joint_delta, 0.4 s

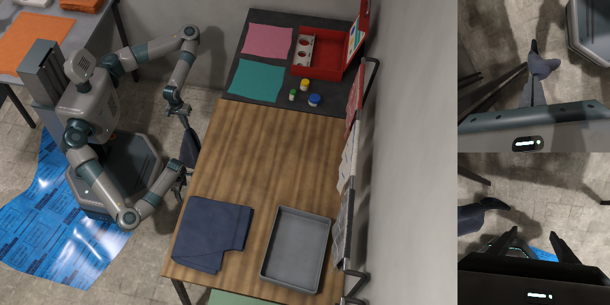R joints 60 39 -80 114 65 -91 73, 509 -169 440, 0 0 -100, 0 -100 0, 89. L joints 98 40 -109 139 71 -78 6, 457 161 580, 20 -1 -98, -97 9 -20, 2. Torso joints 364. Base. Camera 1029 -1123 2436, -14 53 -84, 97 22 -2

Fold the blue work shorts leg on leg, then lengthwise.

R503501499502502500502500 L503498501500504499501498 T541 B500500500
